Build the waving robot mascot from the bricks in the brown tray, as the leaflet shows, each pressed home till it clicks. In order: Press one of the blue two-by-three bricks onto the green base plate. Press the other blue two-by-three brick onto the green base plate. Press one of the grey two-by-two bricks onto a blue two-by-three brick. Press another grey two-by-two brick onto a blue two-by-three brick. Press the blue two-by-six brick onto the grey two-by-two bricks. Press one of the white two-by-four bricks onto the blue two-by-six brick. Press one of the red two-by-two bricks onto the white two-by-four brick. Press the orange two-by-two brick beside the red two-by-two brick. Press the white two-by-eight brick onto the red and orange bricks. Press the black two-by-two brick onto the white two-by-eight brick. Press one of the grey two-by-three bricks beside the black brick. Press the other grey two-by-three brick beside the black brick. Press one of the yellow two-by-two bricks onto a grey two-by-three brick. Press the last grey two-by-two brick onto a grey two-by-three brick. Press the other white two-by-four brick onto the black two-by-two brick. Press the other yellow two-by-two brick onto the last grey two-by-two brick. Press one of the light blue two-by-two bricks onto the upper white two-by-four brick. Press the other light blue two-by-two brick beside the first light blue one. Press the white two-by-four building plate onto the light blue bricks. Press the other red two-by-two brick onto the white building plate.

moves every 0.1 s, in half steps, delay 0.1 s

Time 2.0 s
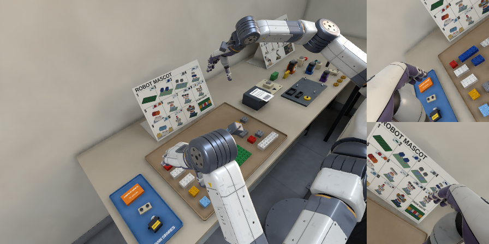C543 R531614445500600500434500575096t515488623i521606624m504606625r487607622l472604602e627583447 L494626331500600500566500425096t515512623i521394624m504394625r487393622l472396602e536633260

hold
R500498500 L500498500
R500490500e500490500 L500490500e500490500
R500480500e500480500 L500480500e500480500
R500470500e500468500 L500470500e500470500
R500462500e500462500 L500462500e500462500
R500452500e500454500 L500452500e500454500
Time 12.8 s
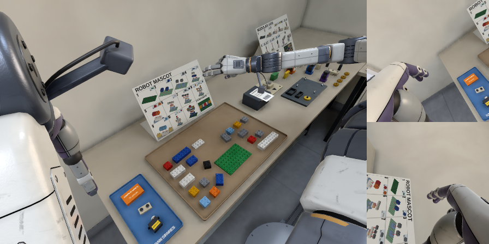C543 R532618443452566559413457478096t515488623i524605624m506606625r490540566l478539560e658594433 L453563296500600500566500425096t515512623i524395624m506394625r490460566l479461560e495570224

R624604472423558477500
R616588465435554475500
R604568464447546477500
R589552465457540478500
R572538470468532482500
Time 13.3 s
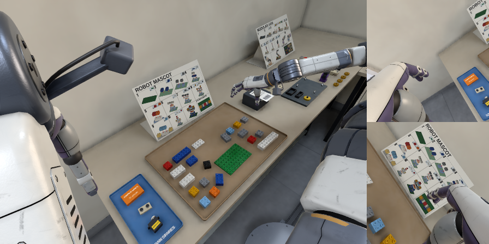C543 R563645434488598518412481544096t515488623i524605624m506606625r490540566l478539560e673594428 L453563296500600500566500425096t515512623i524395624m506394625r490460566l479461560e495570224

R553528476477524486500
R535518485486516491500
R515508493493508495500
R503502497497502497500
hold
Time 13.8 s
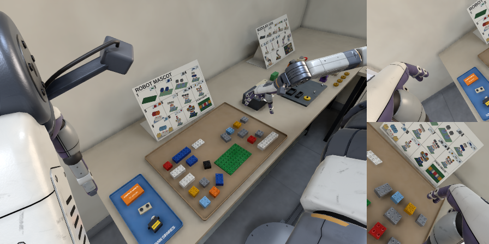C543 R576651428499600500422499562096t515488623i524605624m506606625r490540566l478539560e678592426 L453563296500600500566500425096t515512623i524395624m506394625r490460566l479461560e495570224

hold
hold
hold
L499504502
L497508503500498500500
R500500500 L494516504499496497500
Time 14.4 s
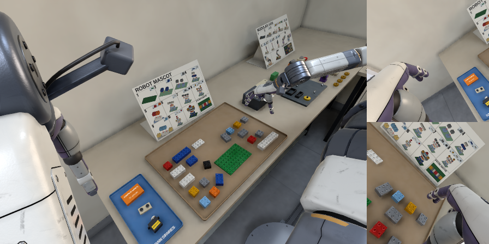C543 R576651428500600500422500562096t515488623i524605624m506606625r490540566l478539560e677592426 L453563296500600500566500425096t515512623i524395624m506394625r490460566l479461560e495570224

L491522507499494497500
L490530511499494497500e498514506
L489534513499494497500e498516506
L488542517499492497500e497516508
L487548519497490497500e498516506
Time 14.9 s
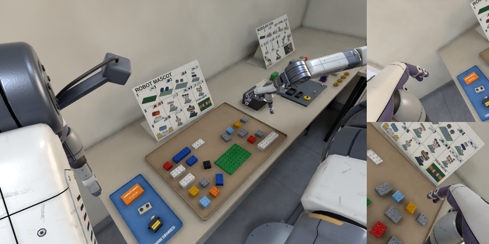C543 R576651428500600500422500562096t515488623i524605624m506606625r490540566l478539560e678592426 L451570298502600499570497429096t515512623i524395624m506394625r490460566l479461560e495572225

L488552523497490497500e498520506
L489558526497492497500e497520509
L491566531498492495500e497522509
L492570533499492497500e499524510
L496574537499492497500e498526512
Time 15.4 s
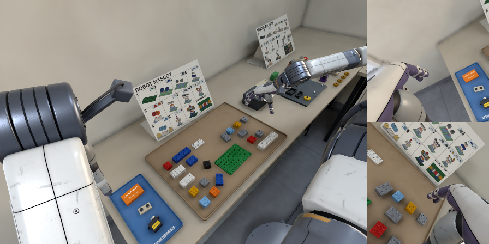C543 R576651428500600500422500562096t515488623i524605624m506606625r490540566l478539560e677592426 L448584305506600496575493434096t515512623i524395624m506394625r490460566l479461560e494577227

L501574540498492499500e494526517
L505578546496494499500e491526520
L510578550e493528521
L515578554e492526523
L521580556500500500500e492528523
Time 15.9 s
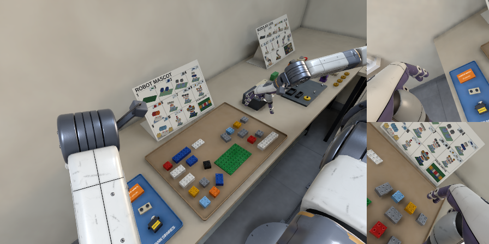C543 R576651428500600500422500562096t515488623i524605624m506606625r490540566l478539560e677592426 L449603316508600494578490438096t515512623i524395624m506394625r490460566l479461560e493583231

L526580558e491528526
L532574560499504502500e491526526
L539572563501506503500e490524528
L545570560501508503500e490522528
L549566560501510503500e490520528
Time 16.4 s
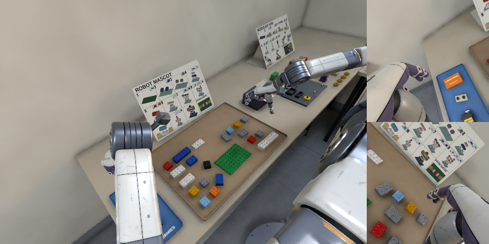C543 R576652428500600500422500562096t515488623i524605624m506606625r490540566l478539560e677592426 L457622330506600494576491436096t515512623i524395624m506394625r490460566l479461560e490589237

L551560558503512503500e490516528
L555556555503512503500e489514530
L558554552503512503500e488510528
L559550548503514503500e488508528
L559544544506514502500e491508526
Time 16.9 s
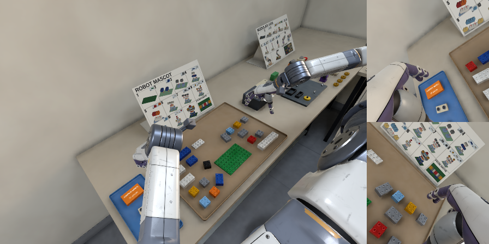C543 R576651428500600500422500562096t515488623i524605624m506606625r490540566l478539560e677592426 L470637344503600495570494429096t515512623i524395624m506394625r490460566l479461560e487593245

L558540540504514501500e489506526
L558536535504514501500e489504526
L555532530504514501500e489502524
L550528526504514501500e493502521
L546524520504512501500e491500518
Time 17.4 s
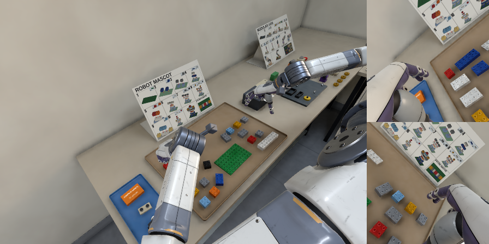C543 R576651428500600500422500562096t515488623i524605624m506606625r490540566l478539560e677592426 L484646353501600497561497421096t515512623i524395624m506394625r490460566l479461560e485595252

L541520517504512501500e494500517
L536518513502510501500e493500514
L530514511502508501500e495500513
L525512509503506499500e497500509
L517508506e497498508
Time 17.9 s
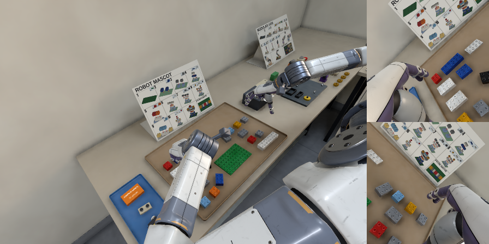C543 R576651428500600500422500562096t515488623i524605624m506606625r490540566l478539560e677592426 L494651357500600500554500416096t515512623i524395624m506394625r490460566l479461560e483595256

L512504502500502500500
L504502499500502500500
hold
hold
L500500500
